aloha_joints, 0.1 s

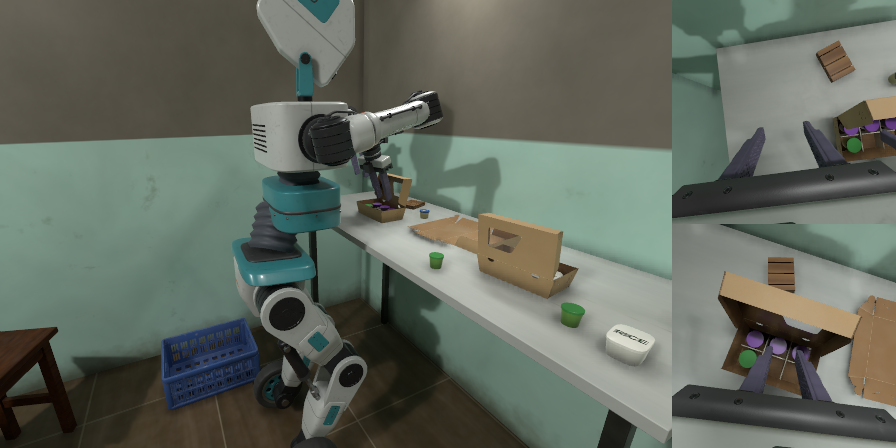R joints 103 -9 -102 91 -100 74 -90, 426 140 87, 36 9 -93, 23 -97 0, 41. L joints 91 76 -80 113 85 -88 40, 455 378 139, 25 1 -97, 5 -100 0, 70. Torso joints 309. Base. Camera -257 -946 390, 38 87 -31, 91 -41 -1
[1.584, 1.328, -1.402, 1.972, 1.482, -1.543, 0.693, 0.55, 1.796, -0.151, -1.788, 1.589, -1.741, 1.293, -1.579, 0.32, 0.309, 0.000, 0.000, 0.000]

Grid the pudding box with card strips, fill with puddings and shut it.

[1.584, 1.327, -1.401, 1.972, 1.482, -1.544, 0.694, 0.55, 1.848, -0.030, -1.752, 1.725, -1.690, 1.349, -1.509, 0.44, 0.309, 0.000, 0.000, 0.000]
